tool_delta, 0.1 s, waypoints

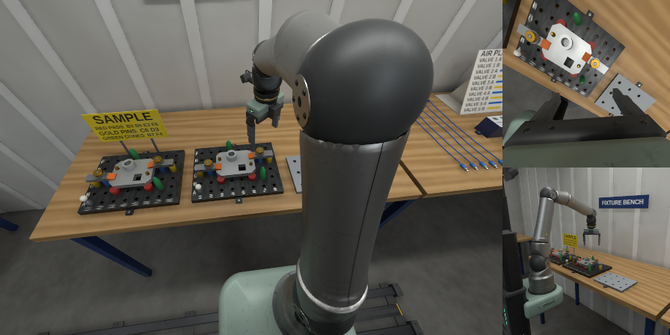R 40 432 497, 0 100 1, 70 0 71, 100. Base. Camera 664, 0 78 63, 100 0 0

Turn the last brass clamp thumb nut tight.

R495497491500499500500 B500500500
